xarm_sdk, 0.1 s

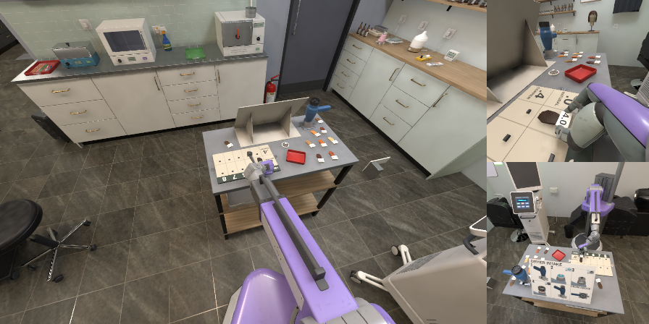R 674 316 24, 51 38 -77, 58 -82 -2, 8, tips 18 26 121, 16 66 123, 7 32 70, -8 29 64, -17 31 56. Base. Head 20 50. Camera 27 198 818, 60 22 -77, 34 -94 0
arm.set_servo_cartesian([673.7, 316.4, 24.0, -178.4, -39.9, 34.2])
arm.set_gripper_position(72)
arm.move_thumb(17.8, 26.3, 121.2)
arm.move_index(16.4, 66.3, 122.9)
arm.move_middle(6.9, 32.0, 69.7)
arm.move_ring(-7.5, 28.7, 64.2)
arm.move_little(-16.6, 31.3, 56.4)
base.move(0.0, 0.0, 0.0)
head.move(19.9, 50.0)

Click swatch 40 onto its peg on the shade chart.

arm.set_servo_cartesian([674.8, 317.8, 27.3, -178.1, -39.7, 34.0])
arm.set_gripper_position(0)
arm.move_thumb(21.4, 64.3, 102.1)
arm.move_index(23.2, 22.9, 102.7)
arm.move_middle(6.8, 32.0, 69.5)
arm.move_ring(-7.7, 28.8, 62.5)
arm.move_little(-16.0, 31.4, 57.2)
base.move(0.0, -0.2, 0.0)
